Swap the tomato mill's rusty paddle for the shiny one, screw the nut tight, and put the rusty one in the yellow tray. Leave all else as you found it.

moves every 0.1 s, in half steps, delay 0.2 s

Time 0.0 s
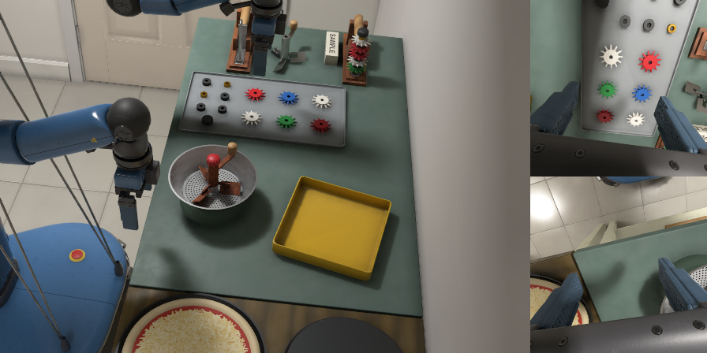C547 R453775484500600500514500599094e378742494 L514762589500600500514500599094e438727596

hold
B502497500
B508488500
B515475500
B522464500
R505506486 B527457500
L505500486 B530453500
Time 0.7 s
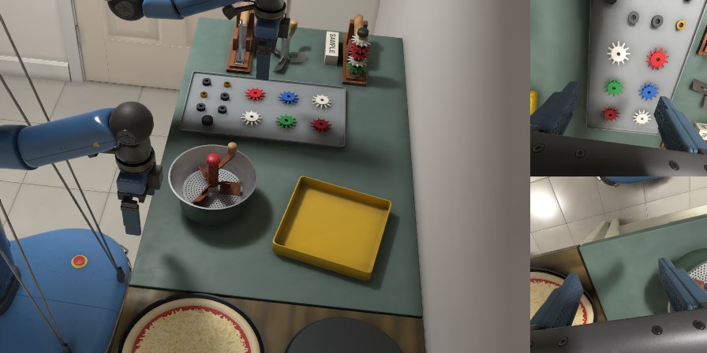C547 R456775478501600499514501599094e380742488 L517762583500600499514501599094e440727591

B529453500
B527456500
B524462501
B518471501
B511482500
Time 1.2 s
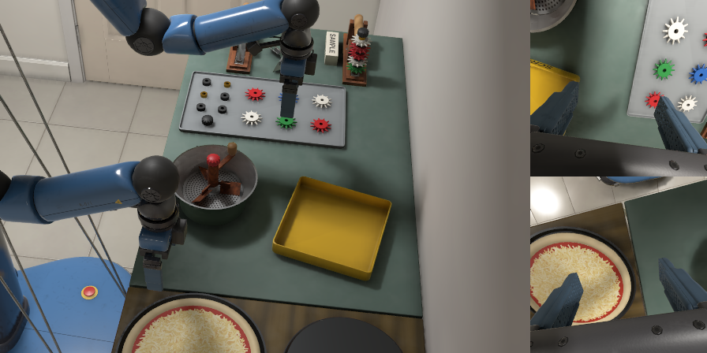C547 R469776448500600500514500599094e392742461 L530763553500600501515500599094e452727563

hold
hold
hold
hold
hold
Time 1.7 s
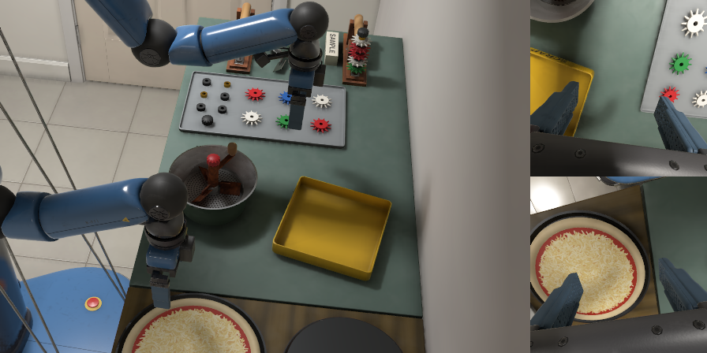C547 R472776442500600500514500599094e397742451 L533762546500600500514500599094e456727554

hold
hold
hold
hold
hold
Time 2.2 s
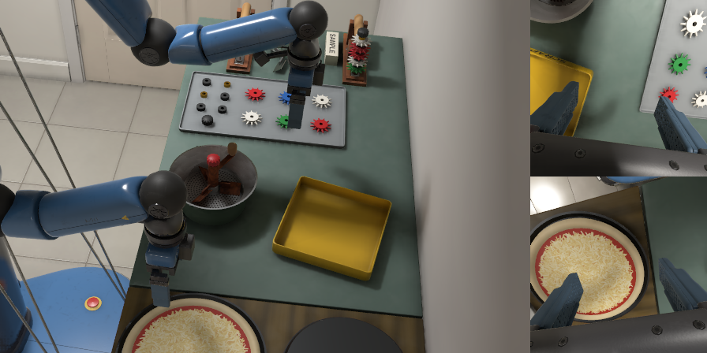C547 R472776442500600500514500599094e396742452 L533762546500600500514500599094e456727554

R503496520500504497500 L486504502496498499495
R510494537500510493493 L468510499490496500482
R516490562502516494500 L447518498484494498500
R520486584504522495487 L427524498477492498471
R522484598504526495500 L413528500472490501500
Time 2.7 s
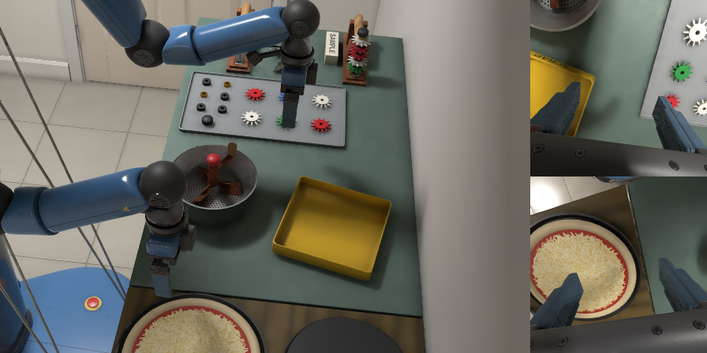C547 R473775448503600500520499598094e396742452 L528764547501600495512505599083e453729555

R522484605505528496481 L409528502470488503484
R523484607507528498500 L409528502470488503500
R524484605507528498495 L408528499469490505486
R524484602507528498500 L414526499472490504500
R524486602506528499492 L421524499476490502496
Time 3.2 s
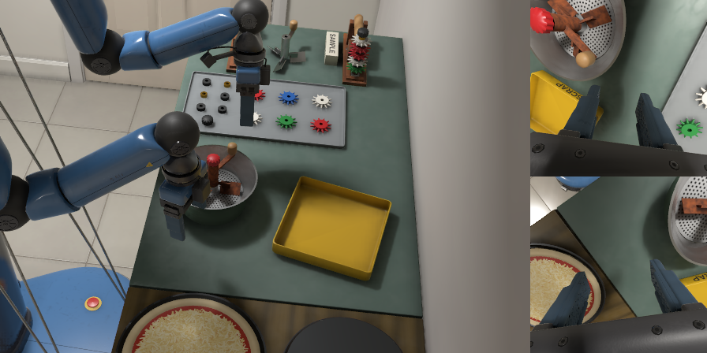C547 R480770479507600502546494588070e405741457 L501772547502594465501535594033e424741561

R524488602505528504500 L441518499482492501500
R523490604502528507493 L463512500487496500500
R522492601501526506500 L482506501493498502500
R523494594500524503497
R518496570502520501500 L500500500500500500500
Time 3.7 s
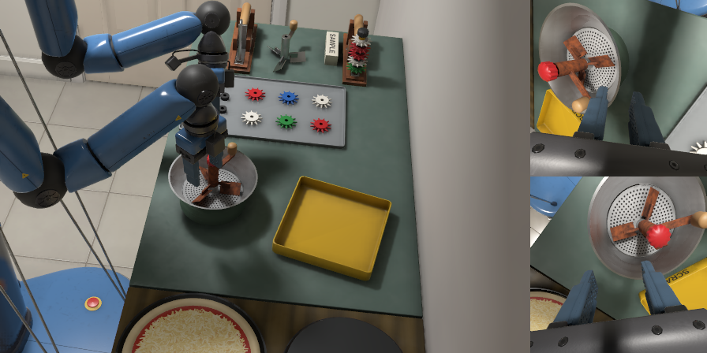C547 R486767505505600503566494574055e416738466 L487777546503588452495548587029e409742560

R510496544503512500500 L501500498
R503496520503506500500
R499498504
hold
hold
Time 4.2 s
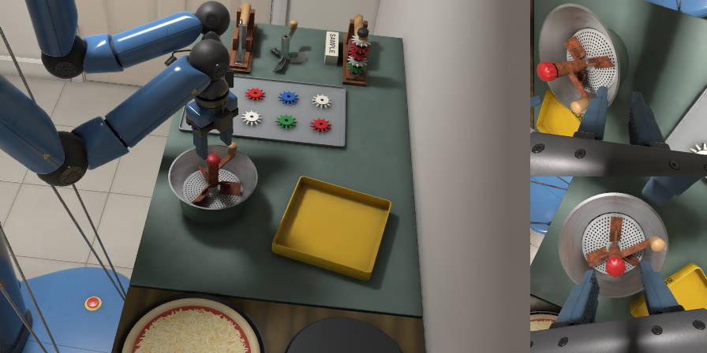C547 R489766519505600503576494565052e423733475 L487777546503587451495549587029e409742560

hold
hold
R501512498498500503495 L501508496
R501524496494500508494 L501520488
R501534496495500506500 L501534481
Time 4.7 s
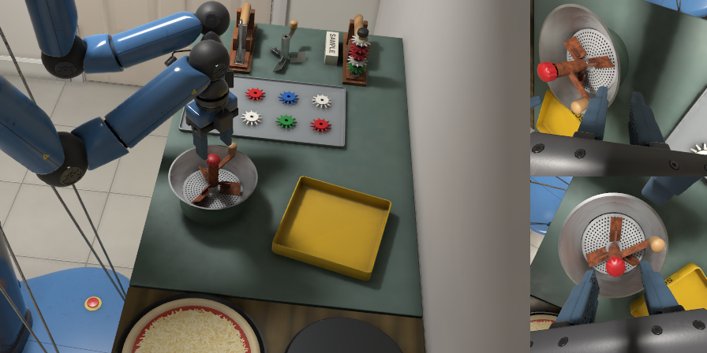C547 R489768518504600503576496565052e423733475 L487778546503587451495549587029e408742560

R501538498498500503500 L503544475
R498532499 L503538480
R498522499 L501526486
R500512500 L500518490
L499514492
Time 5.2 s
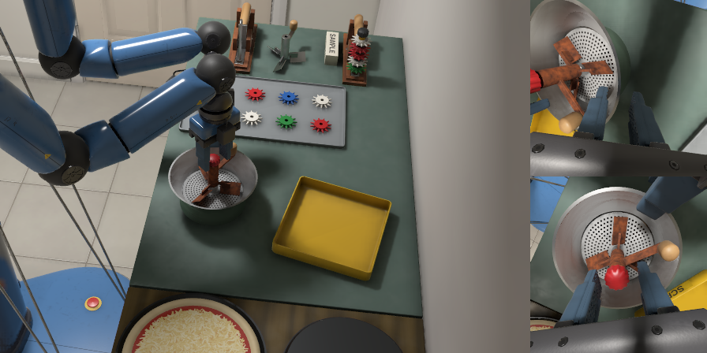C547 R489776518500600500576500565046e424733475 L488787541503587451495549587029e407743559

L499508494
hold
L500500500
R498500499500500500460 L500500500500500500472
R498500499500500500460
R500498500500500500460
hold
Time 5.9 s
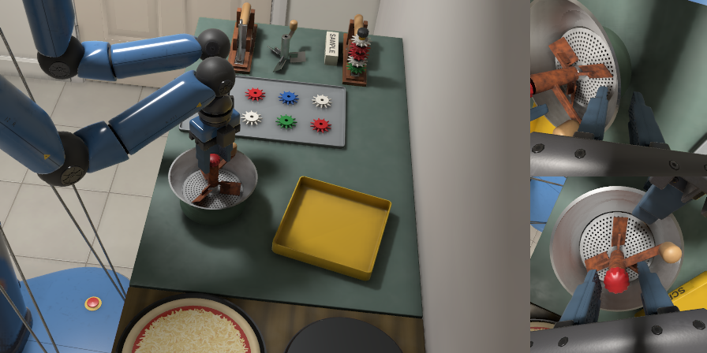C547 R489777518500600500576500565046e423733475 L488789540503587451495549587029e407743559

R500500500500500500460
hold
hold
hold
hold
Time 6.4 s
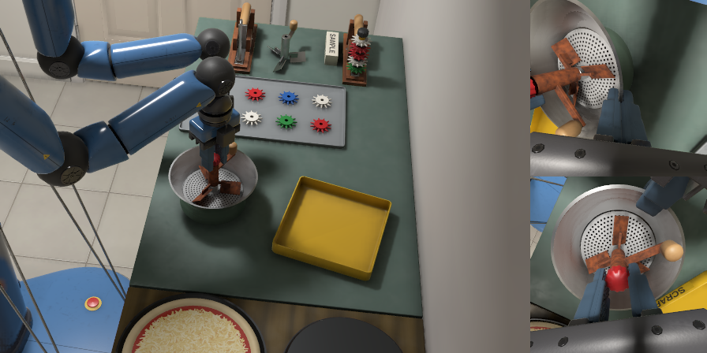C547 R489777518500600500576500565026e424733475 L488789540503586450495550586004e407743559

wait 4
L501500498
hold
hold
R499500502500490500500
R499500502500478500500
R499500502500464500500
R499500502500450500500
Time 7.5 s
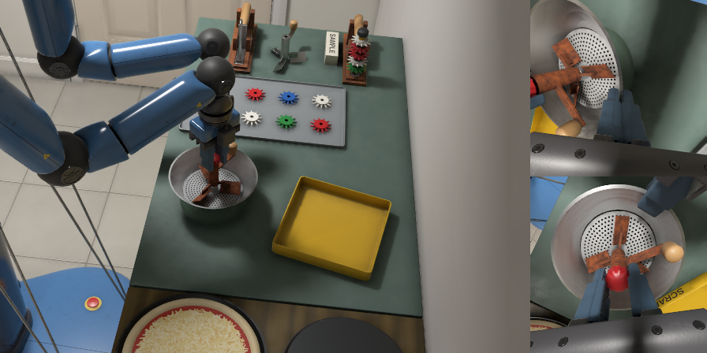C547 R489777518500600500573500569026e424733475 L488789539503586449495551586004e407743559

R499500502500424500500
R499500502500402500500
R498500499500394500500
R498500499500394500500
R498500499500394500500
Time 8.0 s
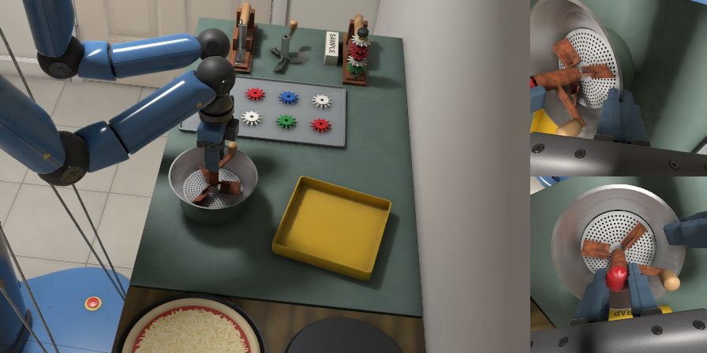C547 R490777518500600500504500600026e424733475 L488789539503586449495551586004e407743559

R498500499498394499500
R498500499498394499500
R500500497497394500500 L500502503
R500500497498394499500
R500500497498394499500
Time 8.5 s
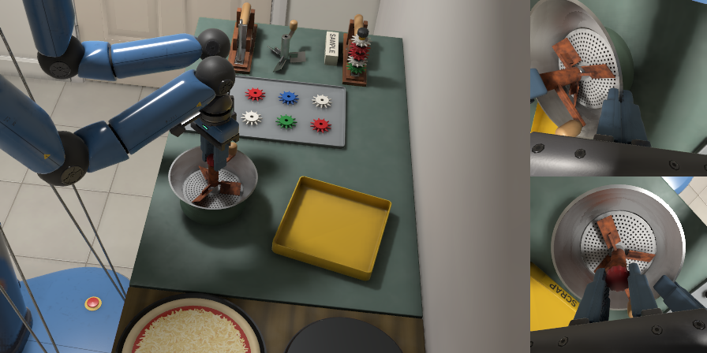C547 R489777518500600500424500565026e424733475 L488789539503586449495551586004e407743559

R501500496498394499500
R501500496498394499500
R502500497498394499500
R502500497498394499500
R502500497498394499500
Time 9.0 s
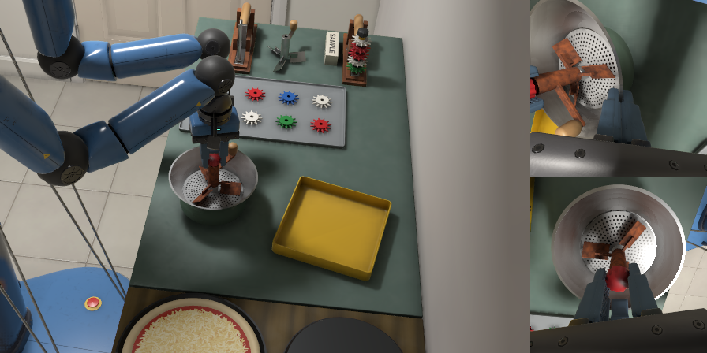C547 R489777518500600500405500469026e424733475 L488789539503586449495551586004e407743559

R502500497500394500500
R502500497500392500500
R504500498498394499500
R503500500498394499500
R503500500500400500500
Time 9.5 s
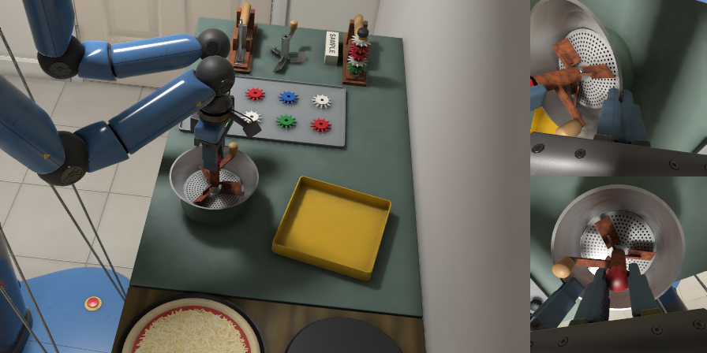C547 R489776518500600500486500401026e424733475 L488789539504586449495551586004e407743559

R503500500500438500500
hold
hold
hold
R503500500500502500510
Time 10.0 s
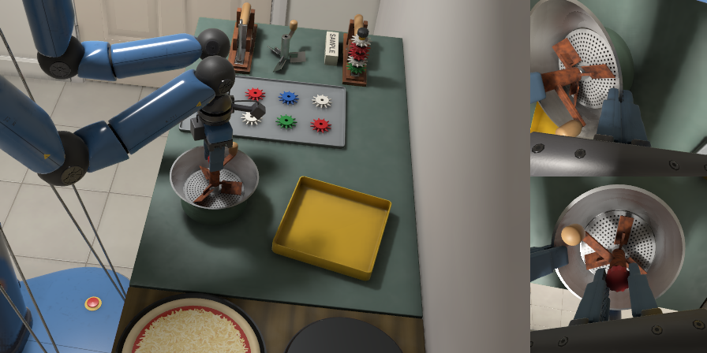C547 R489776518500600500533500406026e424733475 L488789539504586449494551586004e407743559

R503500500500512500500
R503500500500550500500
R503500500500588500500
R500500500500602500500
R500500500498606499500
R500500500498606499500
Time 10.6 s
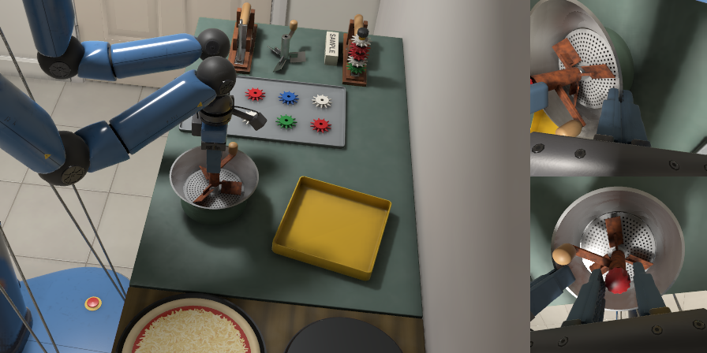C547 R490777518500600500477500403036e424733475 L488789539504586449495551586004e407743559

R500498500501606498500
R498498499501606498500
R498500499500606500500
R500500500500606500500
R500500500500608500500
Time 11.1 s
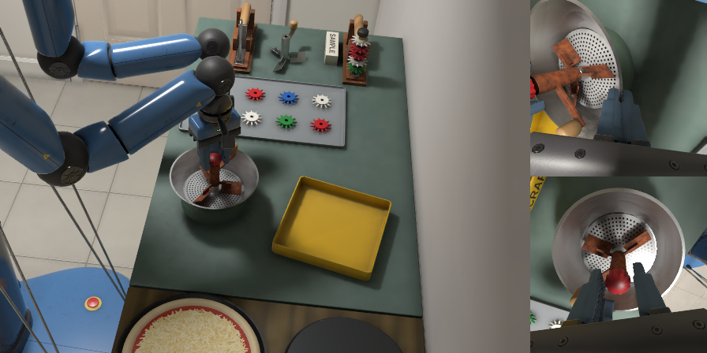C547 R489777518500600500405500469036e424733475 L488789539504586449494551586004e407743559

R500500500500606500500
R500498500500606500500
R500498500500606500500
R500500500500606500500
R498500499501606498500
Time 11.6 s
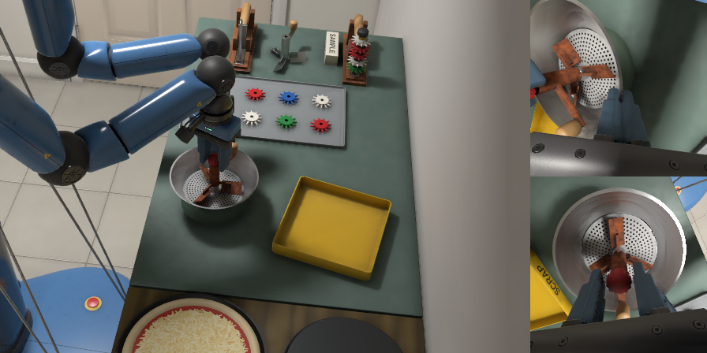C547 R490777518500600499418501558036e424733475 L488789539504586449494551586004e407743559

R498498499501606498500
R500500500500608500500
R500500500502606501500
R500500500500606500500
R500500500500606500500
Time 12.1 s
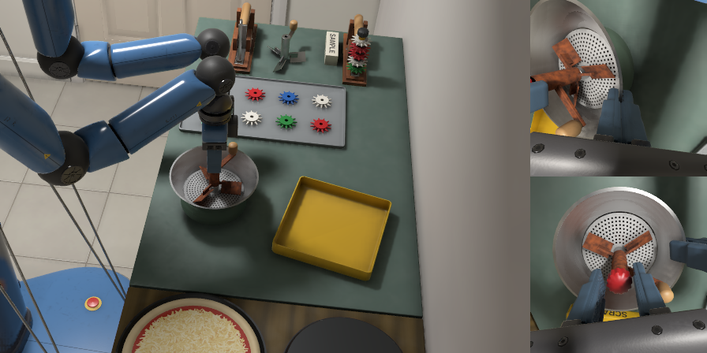C547 R489777518500600500517500599036e424733475 L488789539504586449494551586004e407743559

R500498500501606498500
R498498499501606498500
R498500499500606500500
R500500500500606500500
R500500500500606500500
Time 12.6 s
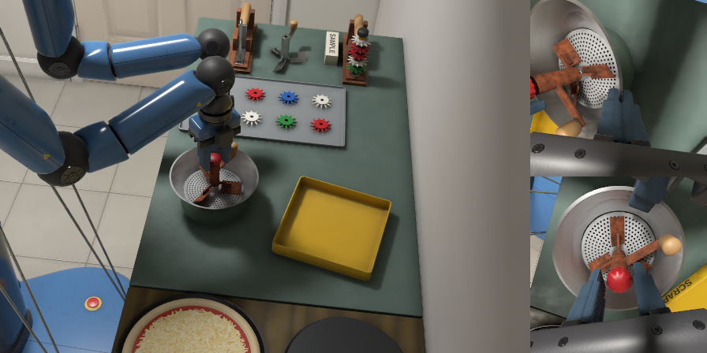C547 R489777518500600500589500546036e424733475 L488789539504586449495551586004e407743559

R500500500500606500500
R500498500500606500500
R500498500501600498485
R500500500501564498500
R498500499500518500500
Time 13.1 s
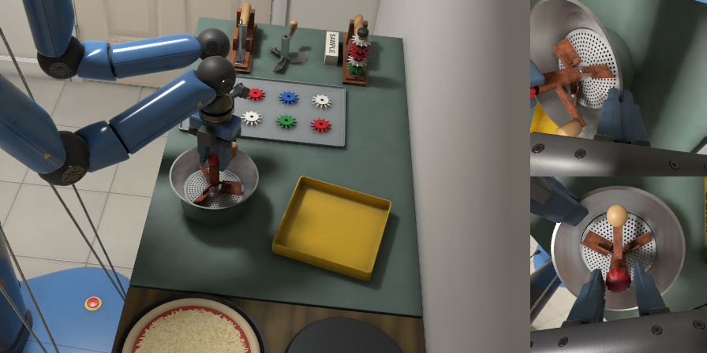C547 R490777518500600500586500449036e424733475 L488789539504586449495551586004e407743559

R500500500500462500500
R500500500500414500500
R500500500500396500500
R500500500500392500500
R500500500500392500500
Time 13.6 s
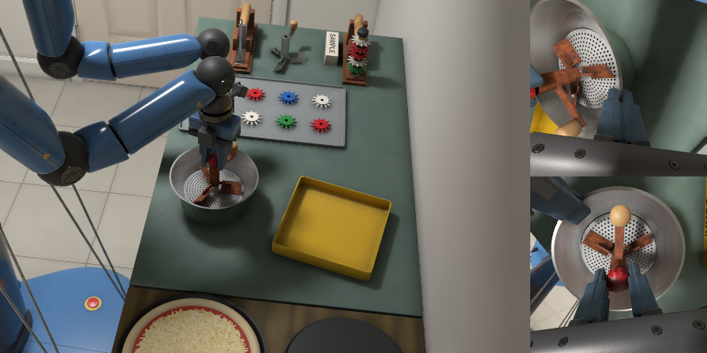C547 R489777518500600500596500471027e424733475 L488789539504586449495551586004e407743559

R500500500500392500500
R498500499500394500500
R498500499500394500500
R498500499497392500500
R500500500498392499500
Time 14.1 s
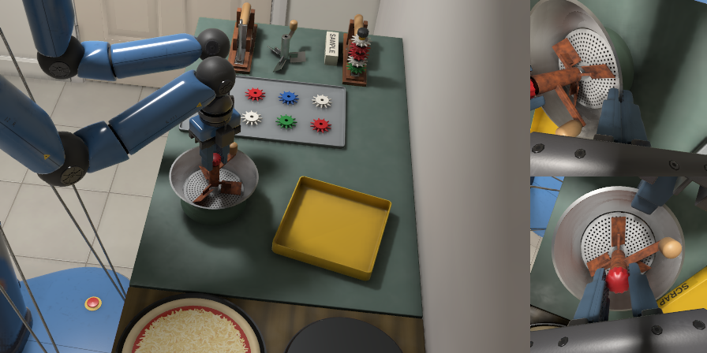C547 R490777518500600500567500574027e424733475 L488789539504586449495551586004e407743559

R498500499500392500500
R498500499499392502500
R498500499498392499500
R498500499498394499500
R498500499499394502500
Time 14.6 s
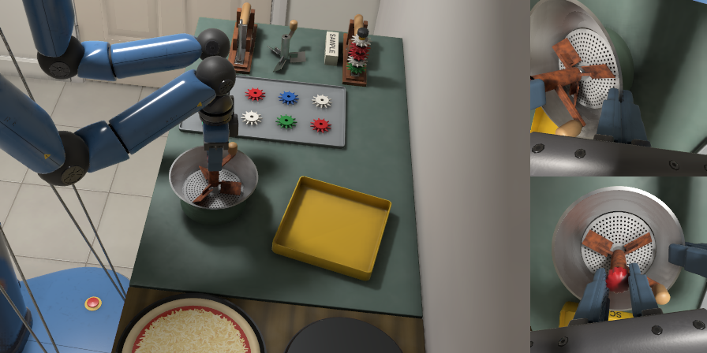C547 R489777518500600500480500598027e424733475 L488789539504586449495551586004e407743559

R501500498500392500500
R501500498498392499500
R501500498498392499500
R501500498498392499500
R501500498498394499500
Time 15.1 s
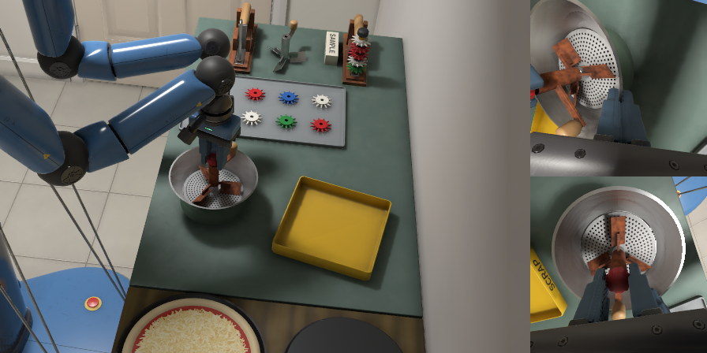C547 R489776518500600500403500522027e424733475 L488789539504586449495551586004e407743559

R501500498498394499500
R501500498498392499500
R501500498500392500500
R501500498500392500500
R501500498501392498500
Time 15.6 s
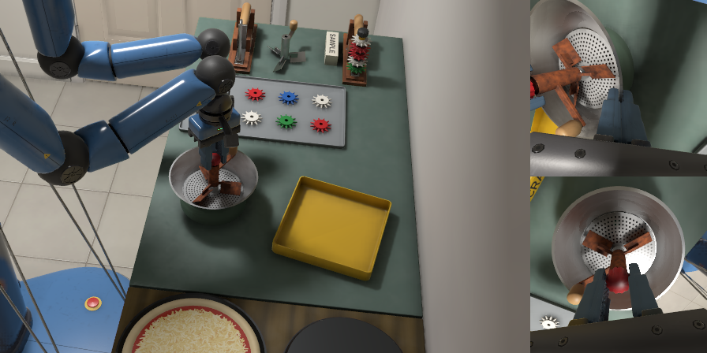C547 R489776518500600500424500435027e424733475 L488789539504586449495551586004e407743559

R503500500501394498500
R503500500500394500500
R503500500500400500500
R503500500501438498500
R503500500501478498500
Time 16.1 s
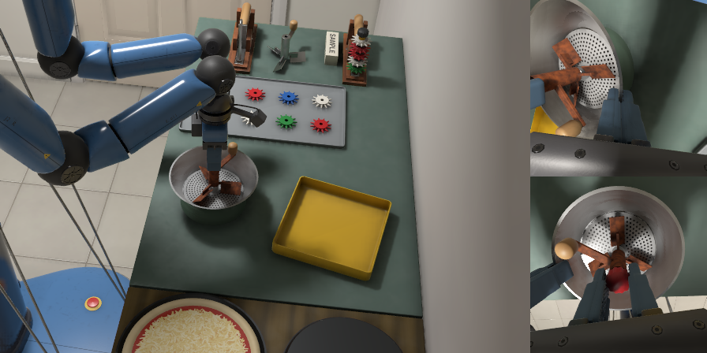C547 R489776518500600500515500401027e424733475 L488789539504586449495551586004e407743559

hold
hold
R503500500500504500510
R502500501500514500509
R502500501501552498500
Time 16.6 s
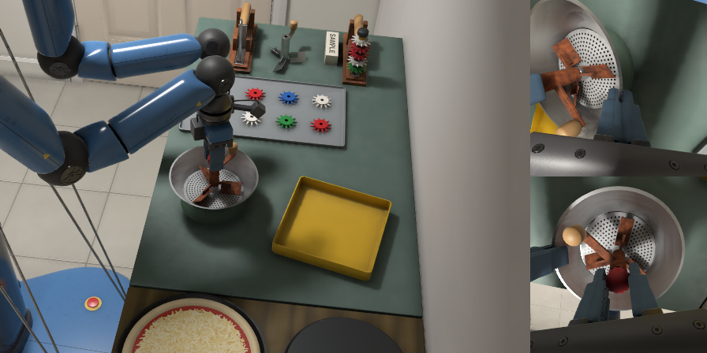C547 R489776518500600500533500406027e424733475 L488789539504586449495551586004e407743559

R501500498501590498500
R501500498500604500500
R500500500500606500500
R499498502500606500500
R499498502500606500500
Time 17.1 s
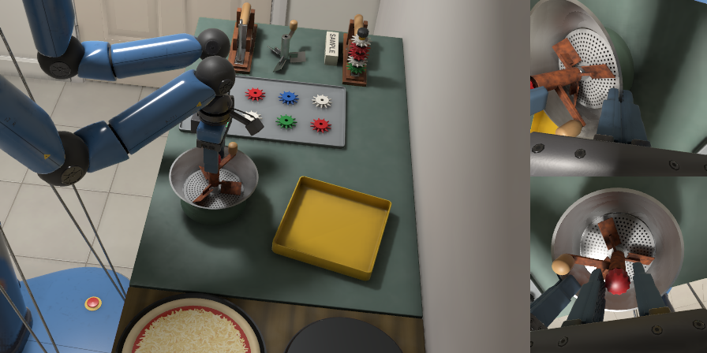C547 R489776518500600500467500406036e424733475 L488789539504586449495551586004e407743559

R500500500500606500500
R500500500500606500500
R500500500501606498500
R500498500501606498500
R500500500500608500500
